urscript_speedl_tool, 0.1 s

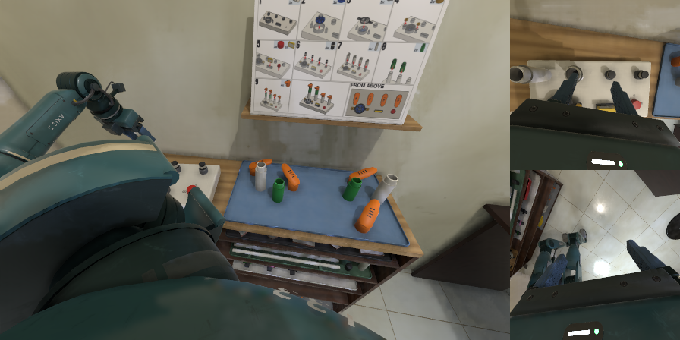R 427 272 -194, 0 100 0, 65 0 -76, 110. L -382 317 527, 11 90 41, 96 0 -26, 62. Base. Head 49 41. Camera 530, 0 66 75, 100 0 0

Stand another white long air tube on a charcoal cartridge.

speedl(in_tool([0.000, 0.000, 0.000, 0.00, 0.00, 0.00]), a=5) # right
rq_move(0) # right
speedl(in_tool([0.013, 0.225, 0.018, 0.11, 0.11, -0.21]), a=5) # left
rq_move(112) # left
set_base([0.000, 0.000, 0.00])
set_head([0.00, 0.00])
